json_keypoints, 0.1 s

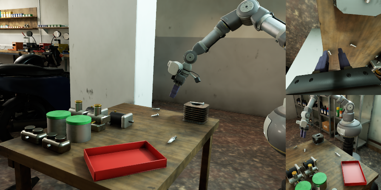R 630 -76 106, 34 9 -94, -22 98 1, 31. Camera 156 1111 356, 48 -86 -20, -87 -49 4
{"arm": {"points": [589.7, -86.3, 218.3, 635.9, -100.5, 105.5, 624.7, -50.9, 106.2]}}

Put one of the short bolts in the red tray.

{"arm": {"points": [645.5, -112.0, 194.3, 691.4, -115.8, 80.6, 677.2, -67.1, 84.6]}}
